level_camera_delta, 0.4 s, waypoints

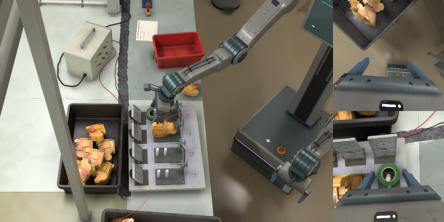R 28 1426 1027, -34 94 -2, -6 0 100, 80. L 527 1393 675, 0 100 0, -72 0 69, 110. Camera 2240, 5 81 59, 100 -6 0

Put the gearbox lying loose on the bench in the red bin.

R506428508500496500503 L500500500500500500500
